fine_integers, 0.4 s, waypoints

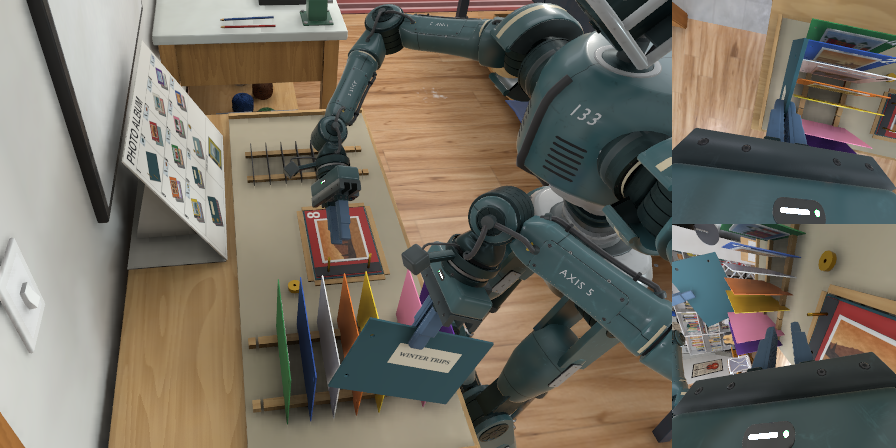R 459 -49 99, 9 87 -48, 35 -47 -81, 20. L 447 283 235, 39 9 -92, -9 -99 -14, 3. Base. Camera 698 691 884, -21 -69 -70, -97 25 5
45939,-4876,9915,-20575,-3175,-3092,2047,44681,28275,23513,-29625,1731,-5868,341,0,0,0

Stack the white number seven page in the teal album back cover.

48715,-1936,11017,-19294,-8280,-6264,2047,44679,28272,23536,-29624,1732,-5873,49,1,0,0
